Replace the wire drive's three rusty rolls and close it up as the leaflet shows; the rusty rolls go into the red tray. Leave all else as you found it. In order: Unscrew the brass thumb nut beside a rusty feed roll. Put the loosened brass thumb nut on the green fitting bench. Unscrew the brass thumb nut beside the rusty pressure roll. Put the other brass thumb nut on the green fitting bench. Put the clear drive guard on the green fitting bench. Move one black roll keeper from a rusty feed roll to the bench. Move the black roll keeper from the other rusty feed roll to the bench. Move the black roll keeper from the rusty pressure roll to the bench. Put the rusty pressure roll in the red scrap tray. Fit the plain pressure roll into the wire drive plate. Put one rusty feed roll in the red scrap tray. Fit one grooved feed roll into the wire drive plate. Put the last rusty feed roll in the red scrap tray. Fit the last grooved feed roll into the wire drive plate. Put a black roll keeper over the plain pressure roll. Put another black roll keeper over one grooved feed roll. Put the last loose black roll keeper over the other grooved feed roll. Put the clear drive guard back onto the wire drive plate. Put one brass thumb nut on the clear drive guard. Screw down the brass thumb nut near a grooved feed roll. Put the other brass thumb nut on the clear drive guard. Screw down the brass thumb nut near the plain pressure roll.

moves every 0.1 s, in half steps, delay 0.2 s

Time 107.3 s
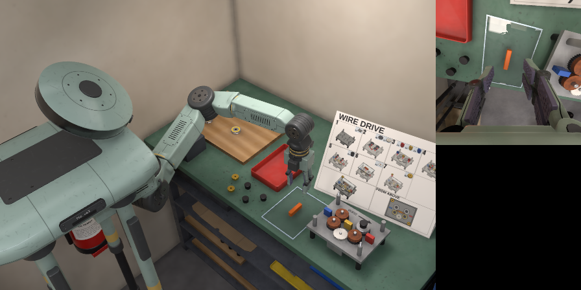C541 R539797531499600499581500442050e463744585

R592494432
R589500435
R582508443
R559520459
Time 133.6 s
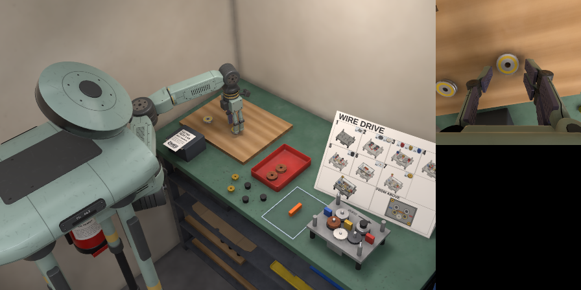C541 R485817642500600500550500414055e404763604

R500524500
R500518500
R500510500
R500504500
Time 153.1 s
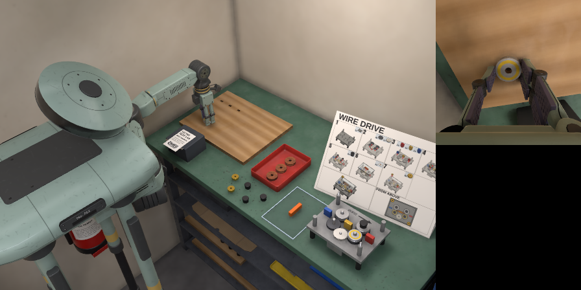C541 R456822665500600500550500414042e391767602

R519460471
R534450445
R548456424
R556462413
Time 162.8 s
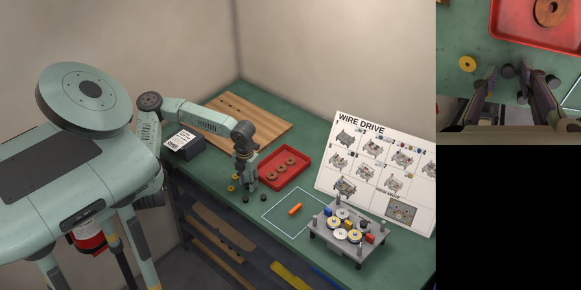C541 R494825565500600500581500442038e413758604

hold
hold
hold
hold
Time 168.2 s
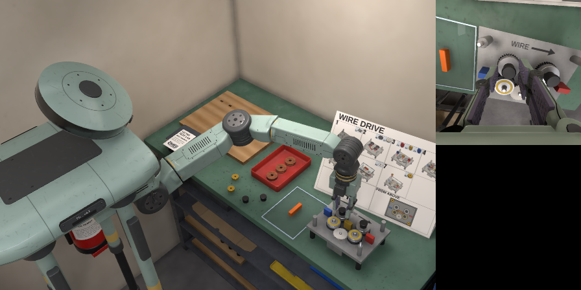C541 R569804508500600500581500442035e492749554

R499488501
R497466503500502500500
R482452511500506500504
R456450522500510500500
R431462534500512500500
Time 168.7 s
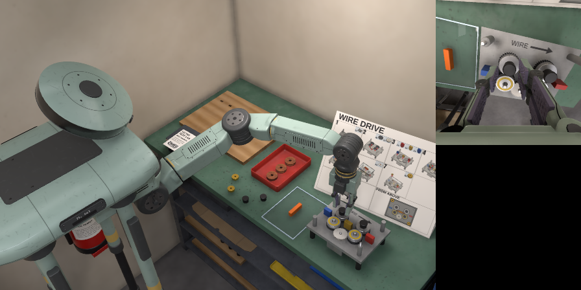C541 R568798509500600500580500440035e490747555

R416480545501512501500
R407498548500512503500e433494582
R402510551499512501500e429506584
R405518551499514501500e426506576
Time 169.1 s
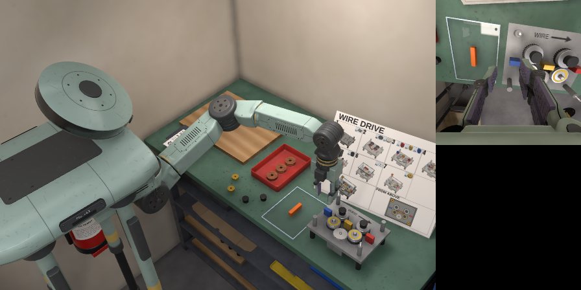C541 R553793516501600500575500434039e482742566

R406522549500514503500e424506569
R404526548500514503500e422512564
R407528548500514503500
R406534549500512503500
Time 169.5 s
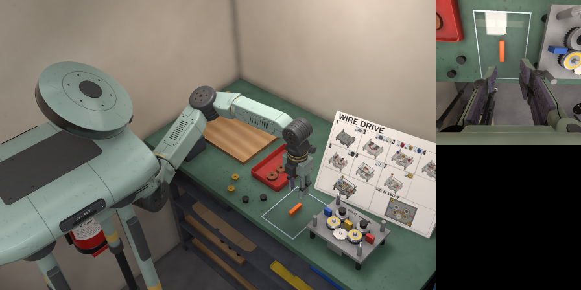C541 R533796527501600500568499427039e465743583

R407536548499512501500
R407540548499514501500
R409542547500514503500
R414544543500514503500
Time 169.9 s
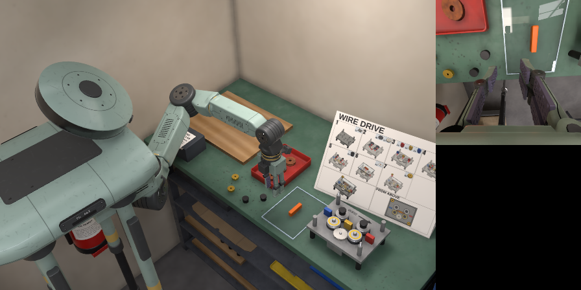C541 R513803537501600500561499421039e447746595

R417550543500514503500
R432552536499512501500e420542522
R457546520500508500500e451534512
R478534509e479524505
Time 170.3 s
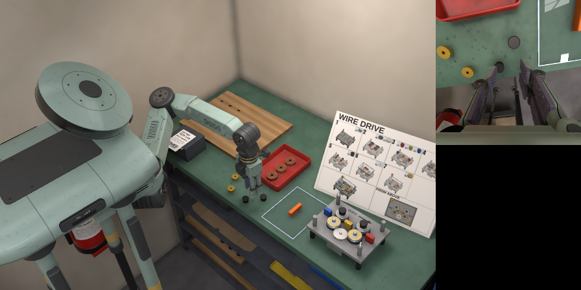C541 R495813546500600500553500415039e427753602

Re496508502
R499504501
hold
hold
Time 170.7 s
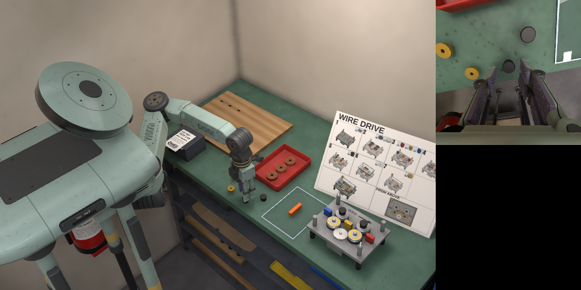C541 R491819548501600500550500414039e419758604

R501510499
R500520497
R499526499
R500524500
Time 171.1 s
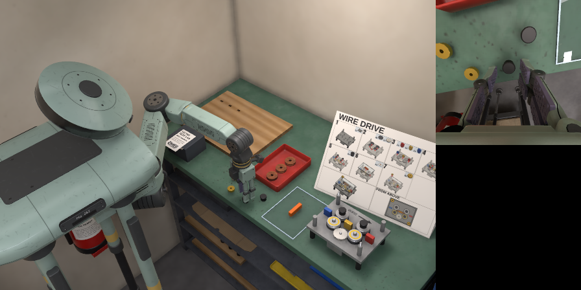C541 R491820548500600500551500414039e420758604

R500516500
R500510500
hold
hold
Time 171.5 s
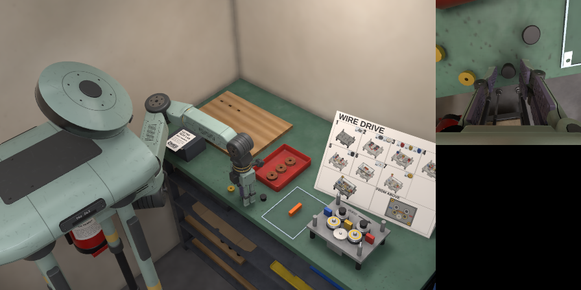C541 R491825548500600500551500414039e420761604

R500500500500500500475
hold
R500498500
hold
hold
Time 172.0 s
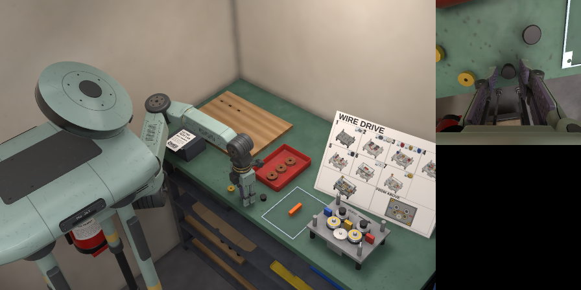C541 R491825548500600500551500414034e420761604

hold
hold
hold
hold
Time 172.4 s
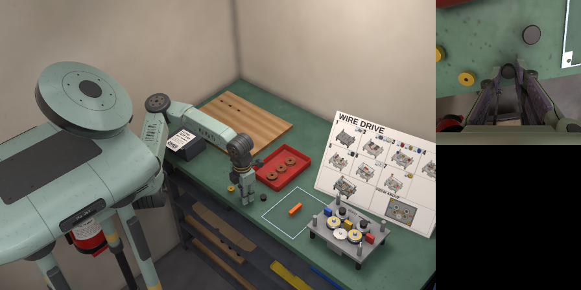C541 R491825548500600500551500414023e420761604

hold
R508476494
R522452485
R542442468
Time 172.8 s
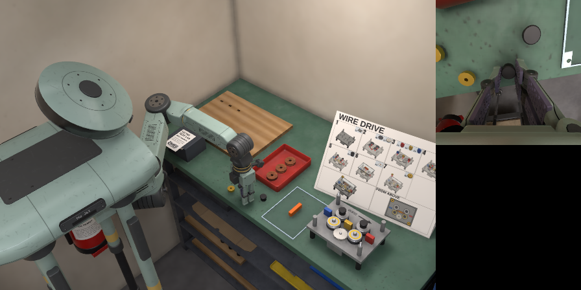C541 R491825548500600500551500414023e420761604

R562442453
R575446444
R579454440
R581460438
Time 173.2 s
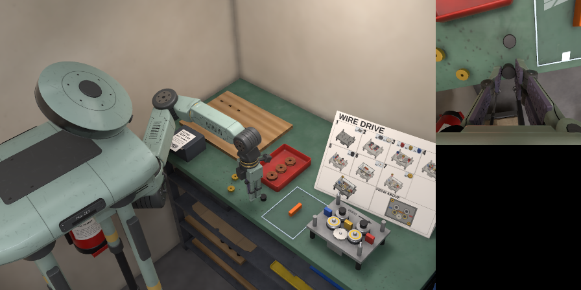C541 R502812540500600500551500414023e437752600

R584462438
R582468440e591488448
R584470438
R585472437
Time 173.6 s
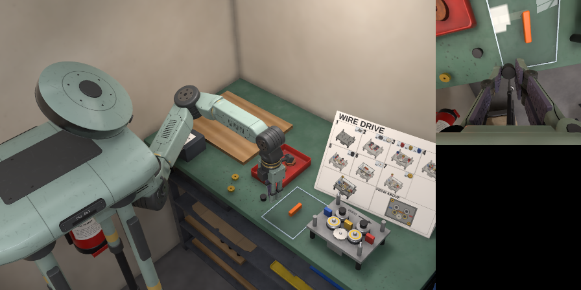C541 R517804529500600500551500414023e453747592

R588472434
R586476435
R585480437
R586484435
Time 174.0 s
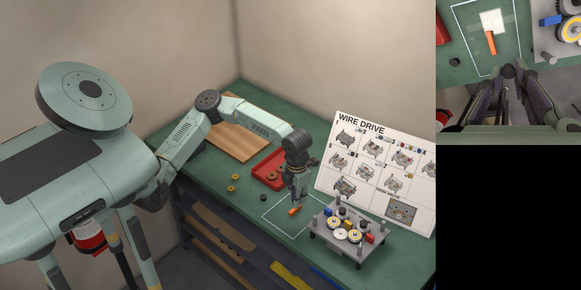C541 R535798515499600500551500414023e472745578

R586486435
R588490437
R589494435
R586506438
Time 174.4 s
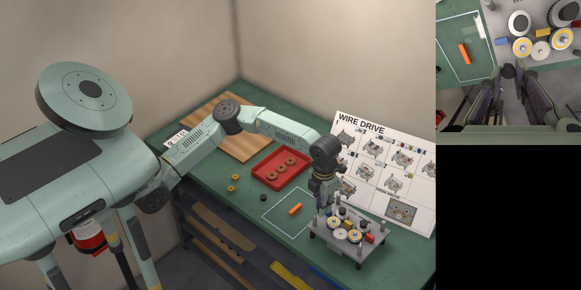C541 R553794501499600500551500414023e486744560

R577518446
R554530462
R528534485
R510524498
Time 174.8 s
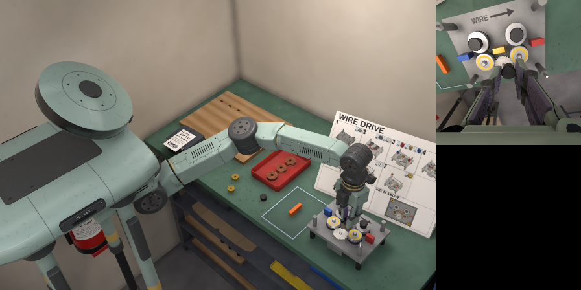C541 R571794488499600500551500414023e497747538

hold
hold
hold
hold
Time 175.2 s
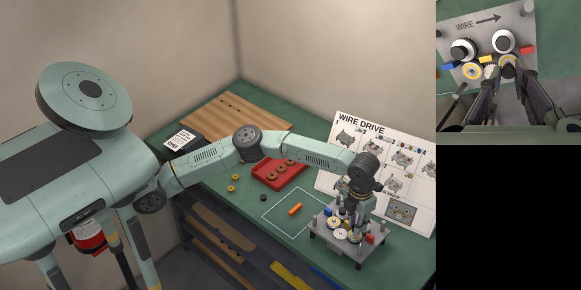C541 R574799486500600500551500414023e499750534

R501504501
R503508500
R501512499
R500510500
R499510501
R500510500
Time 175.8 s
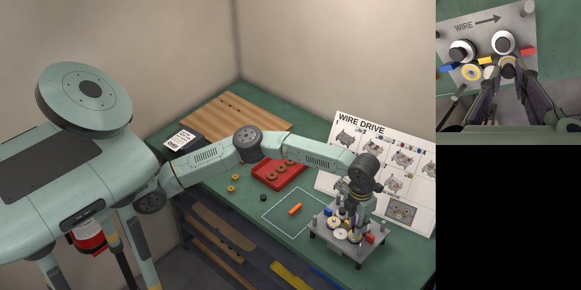C541 R575800486500600500551500414023e499751534

R500512500
R500512500
R500510500
R500508500
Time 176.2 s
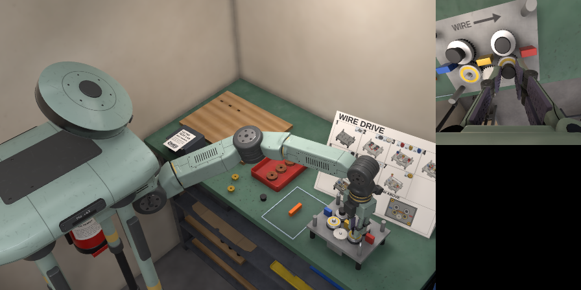C541 R575803486500600500551500414023e499752535

R500506500
hold
hold
R500502500
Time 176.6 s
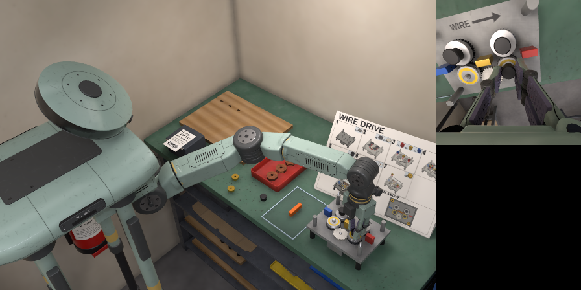C541 R574804486500600500551500414023e499752535

R500498500
hold
hold
R500498500500500500514
R500498500500500500512
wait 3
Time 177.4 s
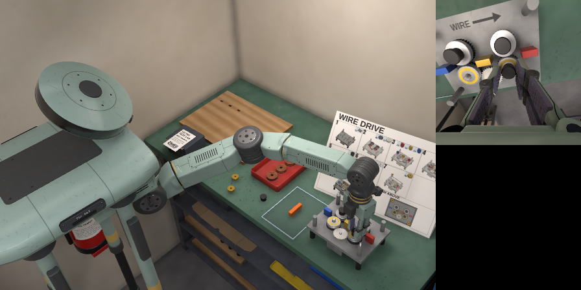C541 R574804486500600500551500414029e499752535

hold
R500488500
R497466503
R482450516500500500504
R461450537
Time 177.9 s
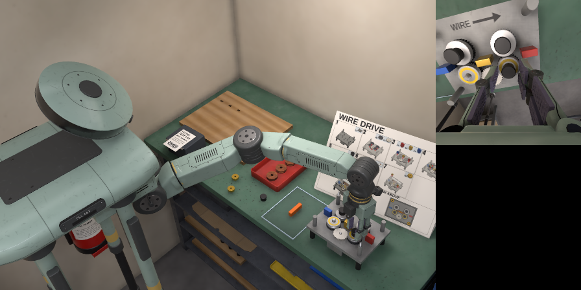C541 R574803486500600500551500414035e499752535

R440464559
R427482571
R419498577
R417510579e441502603
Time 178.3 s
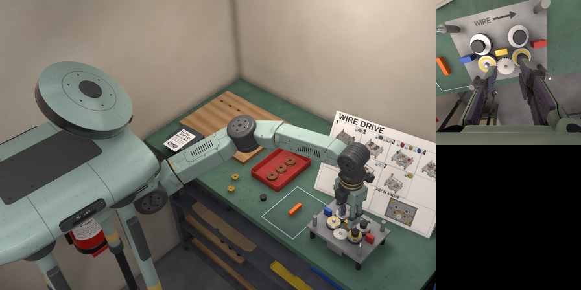C541 R567793493501600500550500414039e494746545

R420516576
R419522577
R419526577
R420530576
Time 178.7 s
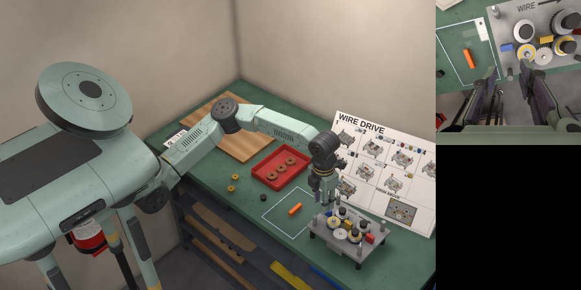C541 R550794509501600500551499414039e481744568

R419534577
R421534574
R421538574
R423542573
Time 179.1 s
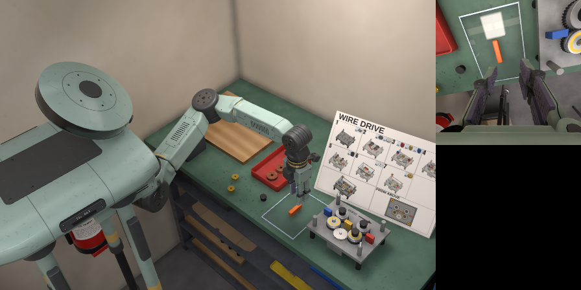C541 R533800525501600500551499414039e465746584

R425546570e412532549
R428550567e413534542
R442552555e428532532
R463546534
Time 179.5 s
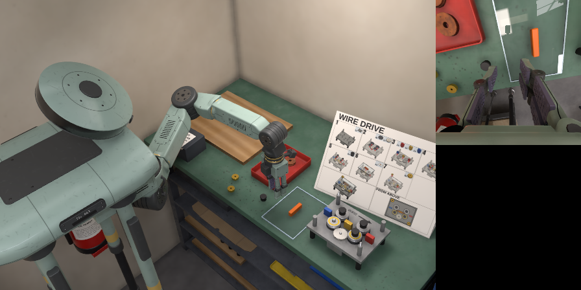C541 R516809540501600500551499414039e445751597

R482534516
R493516507
hold
R500500500
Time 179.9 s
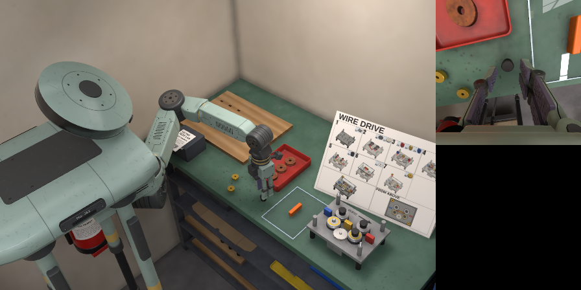C541 R507818548501600500551499414039e434757601

hold
R501506499
R503516500
R503524500
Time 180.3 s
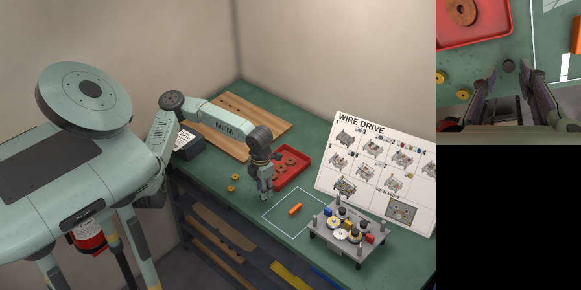C541 R507819548500600500551500414039e434757602

R500524500
R499520499
R500514500
hold
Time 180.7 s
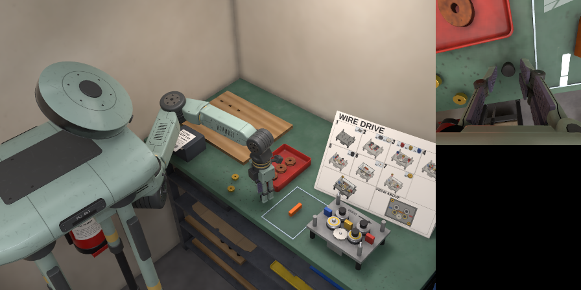C541 R508823548500600500551500414039e434759602

R500502500
R500500500500500500475
hold
hold
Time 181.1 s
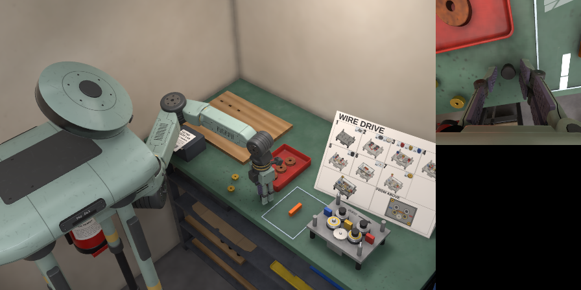C541 R508825549500600500551500414039e435759602

hold
hold
hold
hold
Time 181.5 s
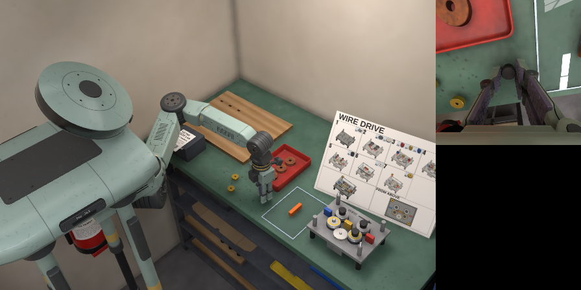C541 R508825549500600500551500414024e435759602

hold
hold
hold
R508474491
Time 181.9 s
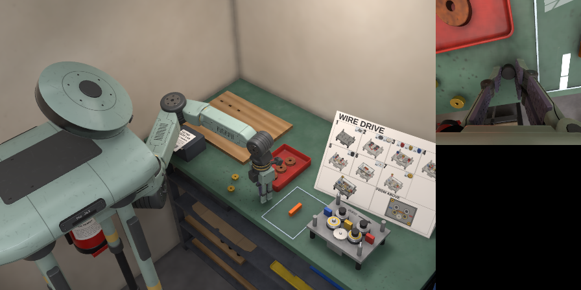C541 R508825549500600500551500414023e435759602

R522450479
R544440461
R561440445
R572446436
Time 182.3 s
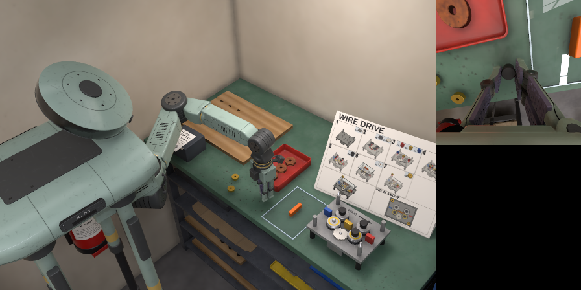C541 R510820547500600500551500414023e437757601

R575450433
R576456431
R578460430e584486441
R580462427e585490434
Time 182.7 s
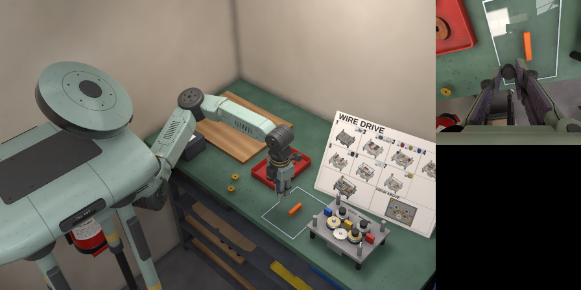C541 R524808534499600500551500414023e455750592

R580466427
R582470426
R580478427
R578484430
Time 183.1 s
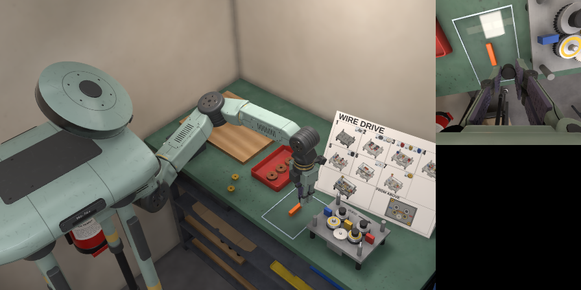C541 R541800518499600500551500414023e474747577

R572494436
R552510455
R527524479
R511520494
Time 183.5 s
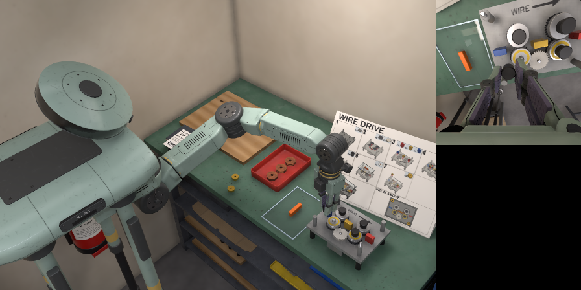C541 R557796503499600500551500414023e488746559

R503508500
hold
hold
hold
